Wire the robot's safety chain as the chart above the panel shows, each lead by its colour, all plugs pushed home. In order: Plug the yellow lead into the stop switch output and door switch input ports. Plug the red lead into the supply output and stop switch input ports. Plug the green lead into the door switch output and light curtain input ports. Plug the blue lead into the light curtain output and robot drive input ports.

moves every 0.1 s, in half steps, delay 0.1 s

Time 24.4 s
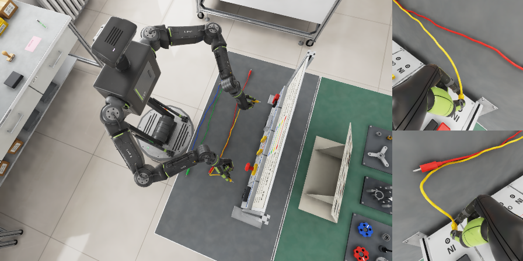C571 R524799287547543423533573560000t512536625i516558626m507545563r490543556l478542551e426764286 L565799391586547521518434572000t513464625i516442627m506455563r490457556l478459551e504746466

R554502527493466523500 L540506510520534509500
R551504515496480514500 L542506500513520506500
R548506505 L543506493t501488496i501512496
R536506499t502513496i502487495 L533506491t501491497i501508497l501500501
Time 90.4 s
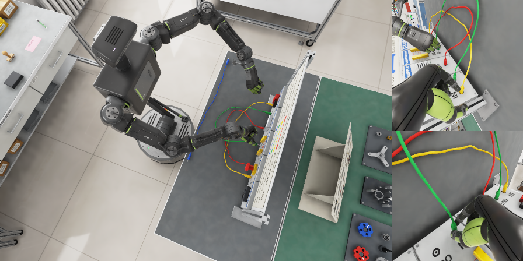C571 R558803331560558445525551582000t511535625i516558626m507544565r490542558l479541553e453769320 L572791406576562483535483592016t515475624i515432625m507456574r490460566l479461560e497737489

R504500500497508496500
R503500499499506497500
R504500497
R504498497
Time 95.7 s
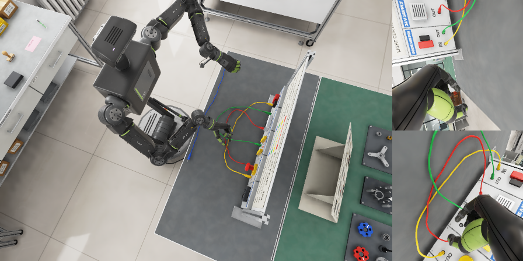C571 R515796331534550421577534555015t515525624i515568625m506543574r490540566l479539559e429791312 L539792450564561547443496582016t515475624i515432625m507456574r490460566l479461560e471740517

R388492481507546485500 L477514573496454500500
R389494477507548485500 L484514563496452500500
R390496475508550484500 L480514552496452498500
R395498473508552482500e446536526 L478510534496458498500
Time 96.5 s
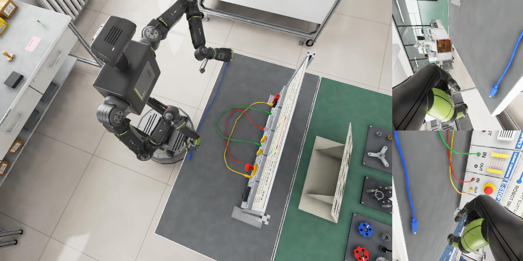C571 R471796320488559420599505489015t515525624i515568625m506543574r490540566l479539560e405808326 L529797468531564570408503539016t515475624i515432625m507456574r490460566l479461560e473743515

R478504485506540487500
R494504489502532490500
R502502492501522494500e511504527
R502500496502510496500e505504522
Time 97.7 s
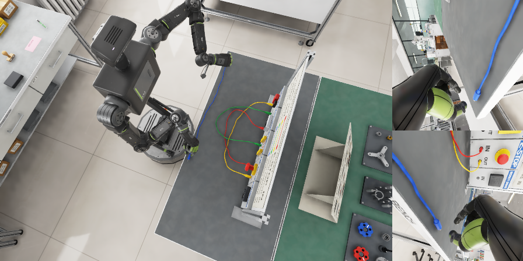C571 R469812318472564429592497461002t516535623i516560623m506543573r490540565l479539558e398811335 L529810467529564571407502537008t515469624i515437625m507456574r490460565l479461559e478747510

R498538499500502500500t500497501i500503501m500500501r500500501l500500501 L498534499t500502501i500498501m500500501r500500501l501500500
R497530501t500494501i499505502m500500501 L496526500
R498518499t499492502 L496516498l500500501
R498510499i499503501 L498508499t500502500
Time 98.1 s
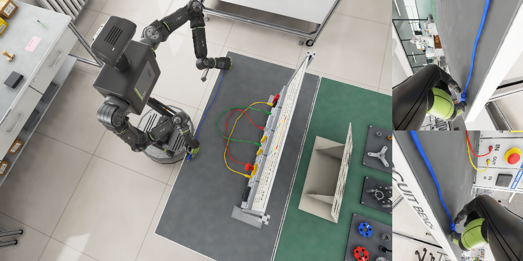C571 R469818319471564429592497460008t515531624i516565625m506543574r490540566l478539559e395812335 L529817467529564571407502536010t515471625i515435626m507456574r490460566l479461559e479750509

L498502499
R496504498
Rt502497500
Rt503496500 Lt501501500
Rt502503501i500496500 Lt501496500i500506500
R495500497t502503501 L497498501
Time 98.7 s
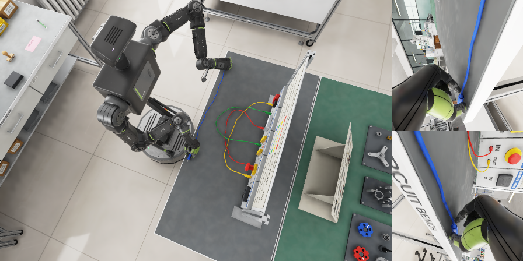C571 R470819319471564429592497460009t513530624i515565625m506543574r490540566l478539559e395812335 L529817467530564571407503536010t514471624i515435626m507456574r490460566l479461560e479750508

R494498499i501495500 L498498504t501495500i501507499
R495504497500500496500t502506500i501494500 L499504502497500496500t501495500i501508499
R496510498497500492500 L497510501496500494500
R496516498497500492500t502506500i501494500 L496516500497500492500t501495500i501506500
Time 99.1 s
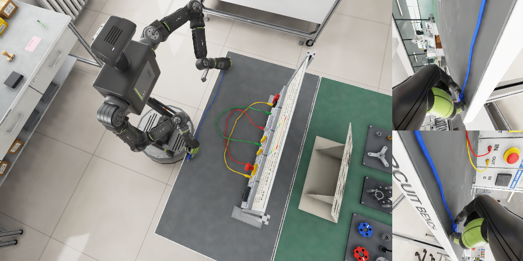C571 R469819319473564428592494460003t512534625i515560626m506543574r490540566l478539559e394812335 L529817468532564570407506536003t513467625i516441626m507456574r490460566l479461560e479751509

R496518498498500495500t503507499i501492499 L496520500496500494500t502493498i501508497m500500499r500500499l500500499
R497518496499498497500t503508499i500497499 Lt504483494i503518492m500500497r500500497l500500497
Rt504509498i502489497 Lt506474489i506529486l501500497
Rt506519493i504478491m500500497r500501498l501501498 Lt506473488i506531485m500500497r500500497
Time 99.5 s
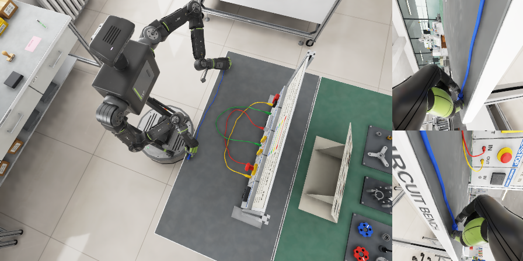C571 R469819319477563426591488461000t511537625i515561627m506543574r490540566l478539559e392812335 L529818468535564569407512536000t512463623i516441626m507456572r490460564l479461557e479751509

Rt507528487i506468485r500500497 Lm500500497r500500497l501499498
Rt507530486i507466484m500500497r500500497l501500497 Lm500500497r500500497l501500498
R497518496m500500497r500500497l500500498 Lm500500497r500500497l500500498
R499514497t507526488i506469485m500500497r500500497l500500498 L498514499t506477490i506528487m500500497r500500497l500500498
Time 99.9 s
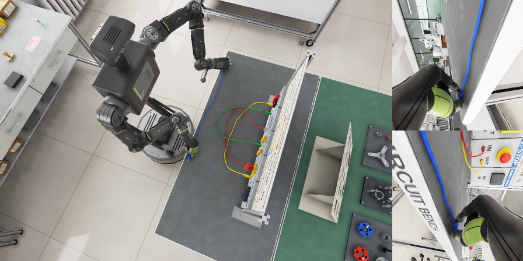C571 R469819319477563426591487461000t511539624i515560627m506544571r490540562l479540556e392812335 L530818468535563569407512536000t512462623i516441626m507456569r490460561l479460555e478751509

R504494497t506523490i505473488m500500497r500500497l500500498 L503494495t506480492i505525489m500500497l500500498
R511472496t506520492i505475490m500500497r500500497l501501498 L508468484502502505500t505483494i504522491m500500497r500499497l500499498
R522450495499496506500t505518493i503478491m500500497l500501498 L519442469505508503500t504485494i503520492m500500497l500499498
R532440493498488510500t505512496i503485495m500500497r500501497l500501498e553488485 L520434456507516503500t503491497i502513495m500500497
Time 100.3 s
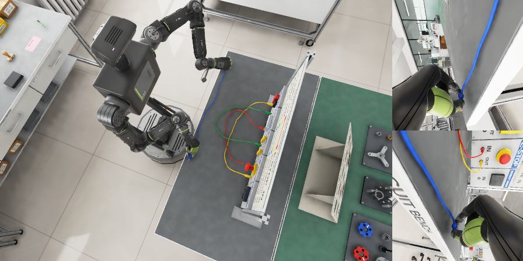C571 R472813319476563426592491463000t512537624i515559626m506544567r490540559l479540554e397812335 L532812465535563569408508539000t512463624i516442626m507456565r491459557l479459552e479750509

R543438489495476515500t504508498i502490497m500500497l500500498 L526434439511528505500t503495499i501508498m500499498r499499499l500499499
R551438484493468521500i502491497m500501498l500501498 L531436424516534508500i501507498m500499500r499498500
R557442478491464524500t502511497i501489497r499502499l500501499 L534442417516536508500t503492498
R561446473491462524500t501513496m500501499 L534450412516536508500t502490497i501508497
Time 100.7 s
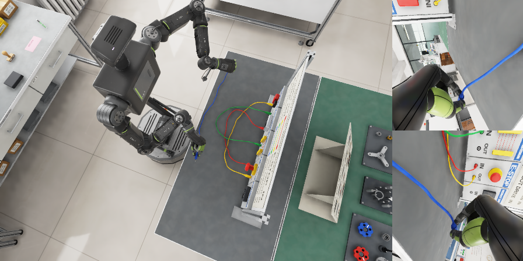C571 R484800315484556418599504484001t513536625i516559626m507545564r490542557l478542551e410807329 L539798449548558566420498559002t513465624i516442626m507455563r490458557l478459551e485747504

R560456471491464524500t502514495i502487496 L531460409516536508500t502489497i502510497e542486453
R556464471492464523500t502515495i503486495 L528466407515536507500t502488496i502511496m500500499r500499499e541484451
R546474473493468521500t502515495i503484495 L520474414513532506500t502487496i502512496e535486452
R535484477494474517500i502484494 L514484427511526505500t502486495i502514495
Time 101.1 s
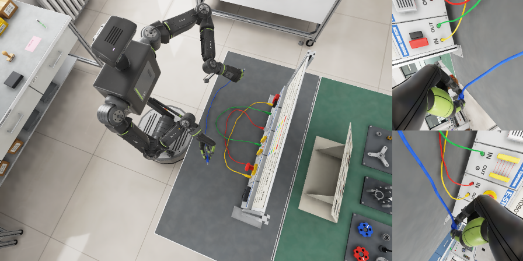C571 R497792309497548412597522509000t513537624i517559627m507545563r490543556l478542551e419801321 L547791429560554559438486577001t513464624i516442626m507455563r490457556l478458551e494744493

R523492484497480512500m500500499 L509492447509520504500
R513496491497486507500 L503494464505514503500t502489496i502511496
R504498495t502513496i502487496r500501499 L500496482t502491498i501510497
R499498497500498500500t502509497i502491497 L498498495500502500500t502494498i501506498
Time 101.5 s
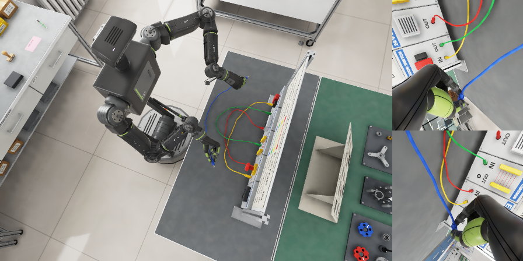C571 R502792306503546411594529519000t512536625i516558626m507545563r490543556l478542551e421799318 L549790420565552555447480582001t513465624i516442626m507455563r490457556l478458551e497743488

Rt501508498i501492498m500499501r500500501 Lm500501502r500501501l500500501
Rt501509497m500499502l500499501
Rm500499503r500499502 Lr500501502l501501502
Rl501499501
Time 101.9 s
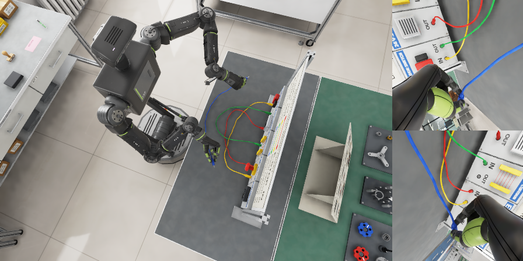C571 R501792306504546411594529519000t512537624i515559627m507544564r490543557l478541552e421799317 L549790420565553554447480583001t513465624i516442626m507456565r490458558l478459552e497743488

L498498499
L500500500
Lm499500501
hold
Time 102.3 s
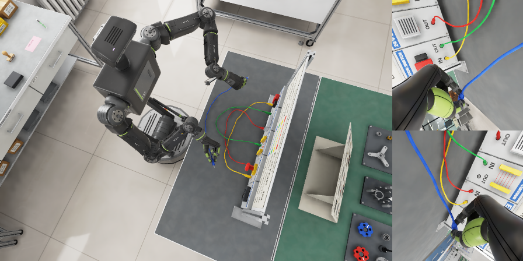C571 R501792306504546411594529519000t512537624i515559627m507544566r490542558l479541553e421799317 L549790420565553554447480583001t513465624i516442626m506456565r490458559l479459553e497744488

hold
B502496500
B507485500
B514472500
B519461500
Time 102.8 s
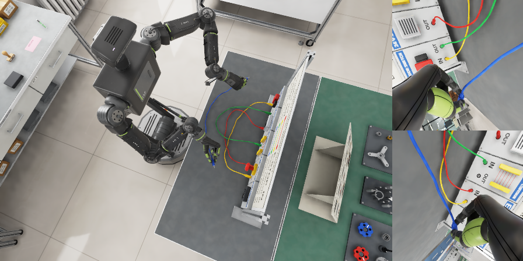C571 R502791303504545411594529519000t512537624i515560627m507544566r490542558l479541553e421799310 L549790417565553554447481583001t513465624i516442626m506456565r490458559l479459553e498744480

L498496486 B521458499
B519462499
R498496508 B514473500
B506488500
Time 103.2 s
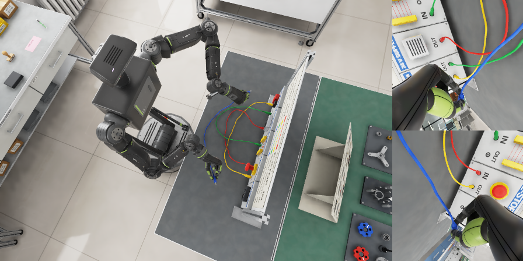C571 R504793280503547412594529519000t512537624i515560627m507544566r490542558l479541553e423799292 L551790394566552555447480583001t513465624i516442626m506456565r490458559l479459553e499743463

hold
hold
hold
hold
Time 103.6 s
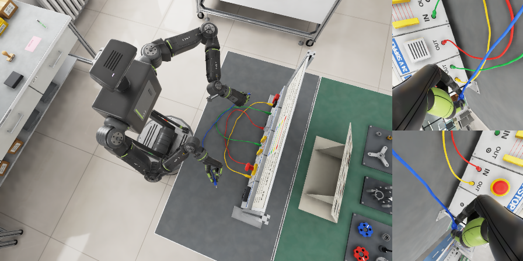C571 R503791282504545411594529519000t512537624i515559627m507544566r490542558l479541553e423799292 L551790396566553554447481583001t513465624i516442626m506456565r490458559l479459553e499744463

hold
hold
hold
hold
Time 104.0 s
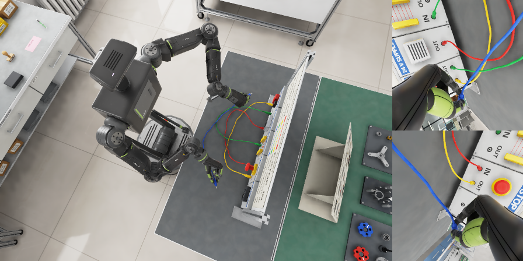C571 R504792280503546411594529519000t512537624i515560627m507544566r490542558l479541553e423799292 L551790394566553554447480583001t513465624i516442626m506456565r490458559l479459553e499744462

hold
hold
L498498495
R500498496498494504500 L493498481504508502500
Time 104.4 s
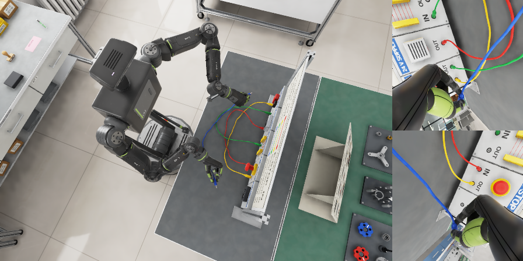C571 R504792281504546411594529519000t512537624i515560627m507544566r490542558l479541553e423799292 L551790395566553554447481583001t513465624i516442626m506456565r490458559l479459553e499744462

R503498495496486509500 L488498464507516503500
R503498493496478514500 L482498443509522504500
R507500490493470519500 L480498425513528506500t500494498
R510502487492464523500t500509498i502489497l500500501 L475500407515534507500
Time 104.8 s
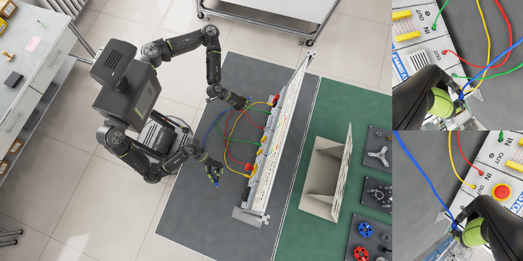C571 R505792280511544411588538529000t512537624i515560627m507544566r490542558l479541553e422797288 L549791385571552548459474588001t513465624i516442626m506456565r490458559l479459553e503744455

R514504484493460525500 L472500394516538508500t501493498e527486424
R517506483492458527500t501510497i502488496l500501500 L472502390516540508500t502491498i501508498
R519508482489458528500t502512496i502488496m500501499r500500499l500501499 L474504391516540508500t502490497i501509497m500500499r500499498l500499499
R524508482490458526500t502514495i502487495m500501498r500501498l500501498 L477508392515540509500t502489497i501511496m500499498
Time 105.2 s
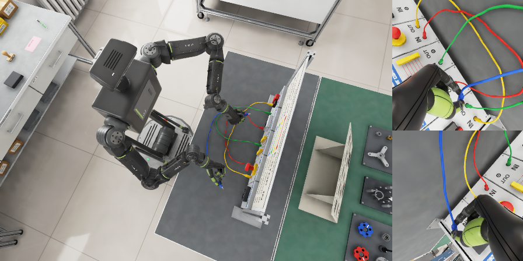C571 R510793277530541414566556550000t511536625i516558627m507544566r490542558l478541553e422791279 L544792361580551533487461591000t512464624i516441626m506456565r490458559l479459553e508741438

R527510480492458527500t502515495i502486495 L484508393515542509500t502489497i501513496l500499498
R534514478492458527500t503516495i502485495m500500498 L493512393517544510500t503487496i502513496r500500499
R539516478492458527500t503515495 L502516397518546508500m500500499
R541516477492464523500r500500499 L513516411516540508500
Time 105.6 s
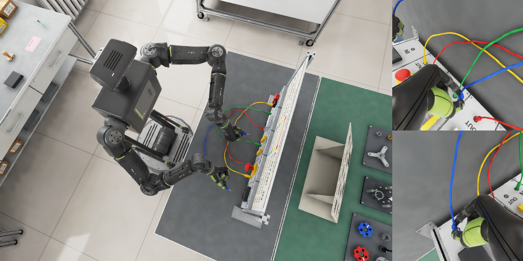C571 R518797272547544423534571562000t510537624i516559626m507545563r490543556l478542551e426784274 L542795336583554514519448583000t512464624i516442626m506455563r490457557l478458551e509740419

R542516480494472517500 L523516431512532508500e492496432
R541516484498484510500 L531518453506520505500e491504449
R539514487499494502500 L532516469e490514460
R530510492 L526512481e492512470
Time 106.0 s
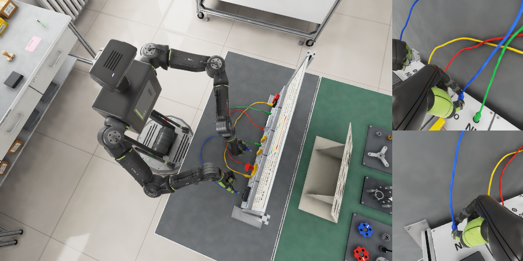C571 R528801268555547431515576563000t510537624i516559627m507545563r490543556l478542551e432779274 L548799321582557502537443573000t512464624i516442626m506455563r490457556l478458551e507741407

R520504496 L519506491
R508502497t504513496i502486495 L510502498t503489496i501511496r500499499
Rt503509498i501490497 L501500503498500499500t502493498i500507498
Rt503507498i501492497m500500501r500500501l501500501 L496498503t502494498i500506498m500500501r500500501l500500501
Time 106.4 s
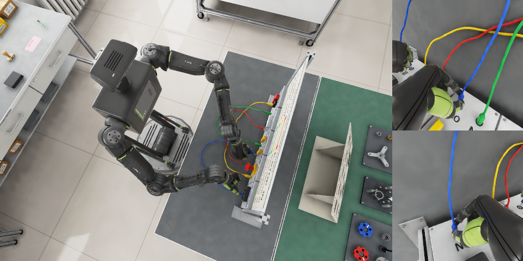C571 R532803266555547431515576563000t511537624i516558626m507545563r490543556l478542551e434779275 L552801318582557502537443573001t512464624i516442626m506455563r490457556l478458551e506741405

Rt503509498m500500502r500499502 Li501506498m500501502r500501502
Ri501492498l501499502 Ll501501502
Rt502510497m500499502 Lm500500502
L500498504
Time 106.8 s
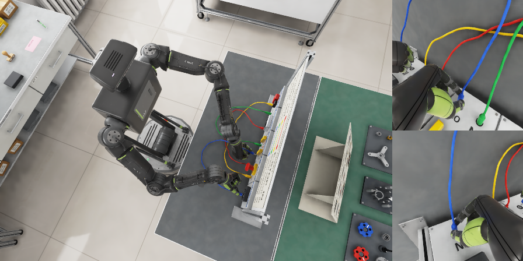C571 R532803266555546431515576563000t512537625i515559627m507545565r490542558l479541553e434779275 L552801318583556502537443573001t512464624i516441626m506456565r490458558l478459552e506741405

R500496504
hold
hold
hold
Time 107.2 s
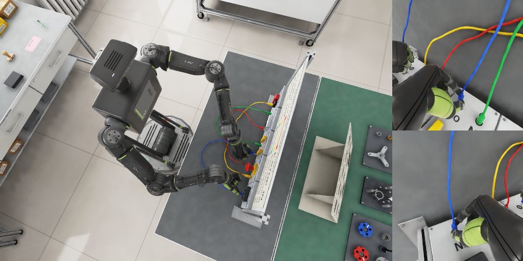C571 R532803267555546431515576563000t512537624i515560627m507544566r490542558l479541553e434779275 L552801319583556502537443573001t512464623i516441626m506455566r490458558l479459553e506742405

R498498504499502497500i502489496 L503498499499496497500t502493498i501507498
R500498504496506494500t501509497 L506500496500490496500i501508498
R499498506497506492500m500501499 L504502495498488495500m500500499
R499500506497506492500t501510497l500500499 L503500495497490496500
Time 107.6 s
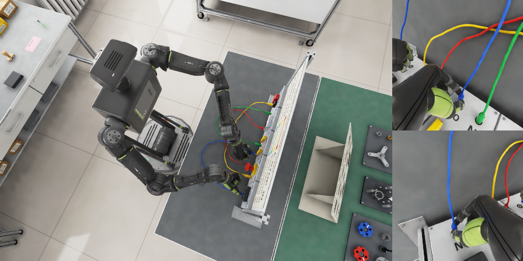C571 R532803267555544429519577561000t512536625i516559626m507544566r490542558l479541553e434780276 L553801318583555506533443575001t512464624i516441626m506455566r490458558l479459553e505742402

R501500503 L504500497499494497500
R505498503 L505498498
R507496499 L504498500
R505496498 L504496500
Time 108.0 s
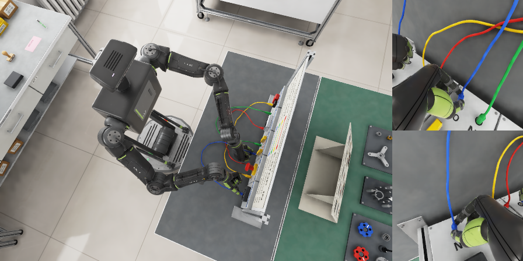C571 R533803267554542427522576560000t512536624i516559626m507545565r490542558l478541552e434780276 L554802317584554508529443577001t512464624i516442626m506455565r490458558l479459553e505743401

Rt501511496r500501499l500501500 L504496502
R502498501t501511497i501491498m500500499
Lt501491498i501509497m500500499r499500499l500499499
Rt502510497 Lt501489497i502511496
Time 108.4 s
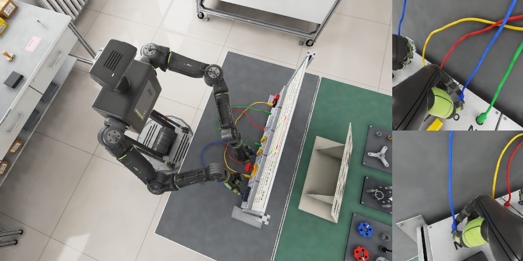C571 R534803267554542427522576560000t512537624i516559627m507545564r490543557l478541552e434780277 L554801317584554508529443577001t513464624i516442626m506455565r490458558l479459553e505743400

Rt502511496i502488496 Lt501488496i502512495m500500498r500499498l500499499
Rt502513496i502486495m500500499l500500499 Lt502484495i503515495m500500499l500500499
R502498501t502514495i502485495r500500499 L504498502t503477491i504522491
R504498500t502515495 L504498500t504474488i505526488
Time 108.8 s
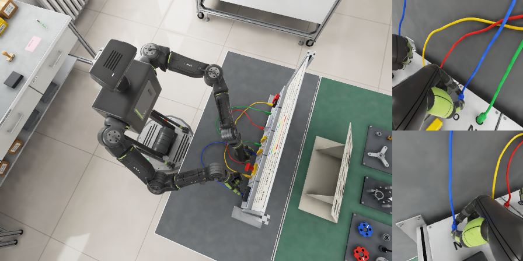C571 R534803267554542427522576560000t512537624i516558626m507545564r490543557l478542552e435780277 L555801317584554508529443577000t512464624i517442626m506455563r490457556l478458551e505743400

R505496498t503518494i503483494 L507498499t504474488i505527487
R505496498t503521492i504480492
R508498497t503523491i504478491 L507496499t504475489
R508498497t503525489i503475489 L507498499500498500500
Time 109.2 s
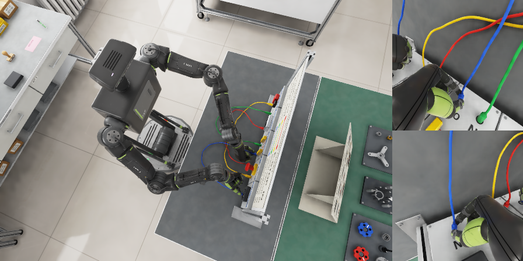C571 R534803266554542427522576560000t512538624i518558626m507545563r490543556l478542551e435779277 L555801317584553508529443577000t512463623i516442626m506455563r490457556l478458551e504743399

Rt504527488i502473488
Rt506528488i502472487
Rt507527488
hold
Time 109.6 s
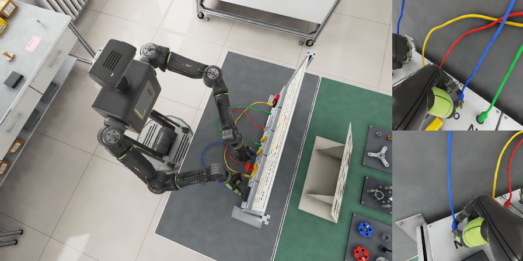C571 R535803266554542427522576560000t510539624i516558626m507545563r490543556l478542551e435779277 L556801316584554509528443577000t512463623i516442626m506455563r490457556l478458551e504743399

Rt507529486i505470485 Lt505472488i505529486
R506498501499500497500t508533484i506466482 L506498501t506469485i506532483m500500499
R510498498496498494500 L509498500499500497500
R511498496496498494500t508533483 L510498498t506469485i505533483
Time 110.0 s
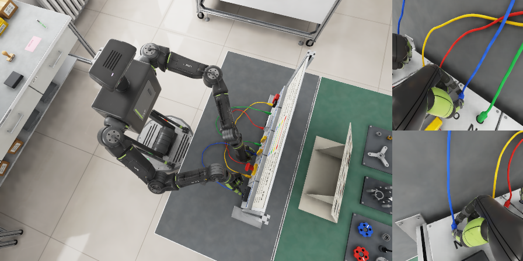C571 R535803266555541427523576560000t511539624i517558626m507545563r490543556l478542551e435780277 L556801316584553509528443577000t512462623i517443626m506455563r490457556l478458551e504743399

R514498493498498495500 L514498498
R517498492 L517498497498498499500
R519496491 L521498499
R522496490 L523498498
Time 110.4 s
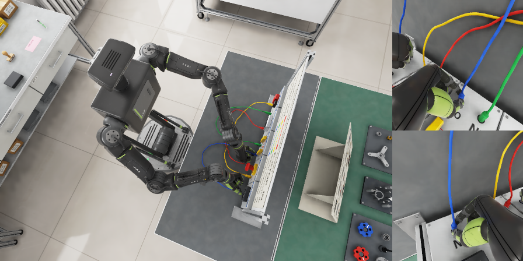C571 R536803266556539427524576560000t511539623i517558626m507545563r490543556l478542551e435780277 L556801316584553510527443578000t513463623i517443626m506455562r490457556l478458551e503744397

R522494490t508531485i506464481 L525498498
R521494492 Lt506469485i506533481
hold
L518498500
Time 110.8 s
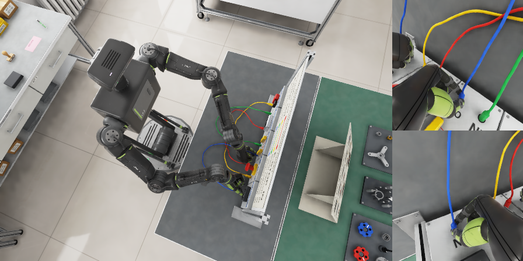C571 R537803265556539427524576560000t513539624i517558626m507545563r490543556l478542551e436779278 L557801315584553510527443578000t513463623i517443626m506455562r490457556l478458551e503744397

R515496492
Rt505528487i505469484 L517498501t504473488i505529486
R507498494t502512496i502486495 L508502506t500488496i502512496
R498500499t500499500i500501500 L500506509t498501500i500499500
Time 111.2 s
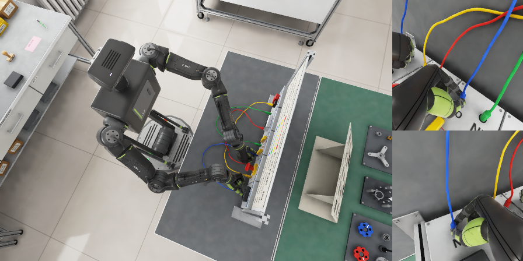C571 R537803265556539427524576560000t513539624i517559626m507545563r490543556l478542551e436779277 L557801315584553509527443578000t515463624i516443626m506455562r490457556l478458551e503744397

R497502501498500499500t500497500i500502500 L498506508t499503500i500497500
Rt500496500i499504500 Lt500504500i500496500
R488494508t501489500i499510499m500499504r500499502l501498502 L489496508t501510500i499490499m500501504r500502503l501502502
R472488518t502488500i498508499m500498505r500498506l501497503 L471486511t501510500i499491499r500501503l501503503
